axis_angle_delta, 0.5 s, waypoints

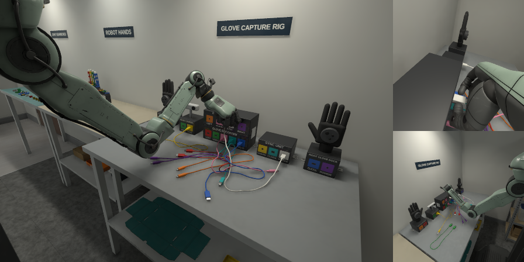R 727 -173 113, 37 -3 -93, -10 -100 0, 10, tips 20 35 128, 23 76 131, 8 53 77, -13 51 69. Base. Camera -71 -559 467, 74 53 -40, 59 -81 1

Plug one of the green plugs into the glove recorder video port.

position: -0.3 0.0 0.5; gripper: 1.1; thumb: 0.2 0.0 0.0; index: 0.0 0.2 -0.1; middle: 0.0 -0.1 1.2; ring: 0.0 -0.3 1.1
base: 0.0 0.0 0.0
